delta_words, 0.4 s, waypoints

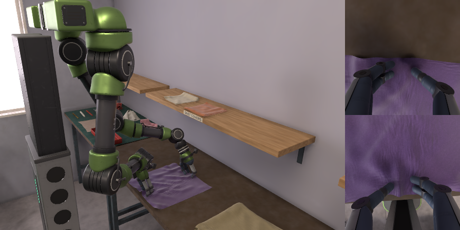R -133 808 1160, 18 98 8, 58 -4 -81, 35, tips 0 -26 146, 12 24 147, -12 28 147. L 96 808 1321, 16 97 16, 58 4 -81, 34, tips 0 27 145, 12 -24 147, -12 -24 146. Base. Camera 1607, 0 33 94, 100 0 0

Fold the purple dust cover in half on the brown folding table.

R down 4 near 1 tipaway 0 close 19t500511498i500490499m500491499 L left 1 down 2 away 1 tipaway 0 close 21t500488500i500512500m500508500 B500500500
